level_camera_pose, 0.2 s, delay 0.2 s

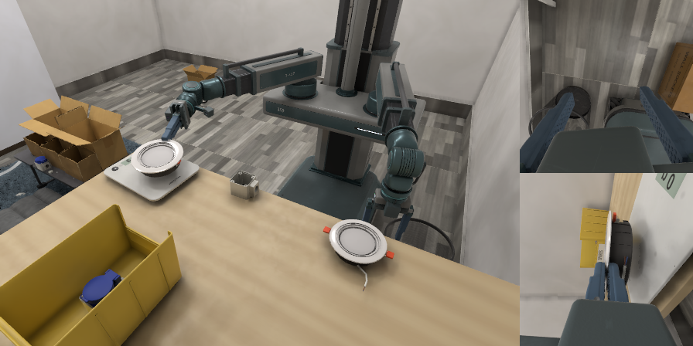R -265 441 729, -15 13 -98, 2 99 13, 3. L 325 648 564, 0 100 0, -96 0 26, 80. Camera 1262, -1 61 79, 100 1 0
R434610432485513402502599513003 L581662391500600500404500526080

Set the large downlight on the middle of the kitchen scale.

R431615433475520405505598520000
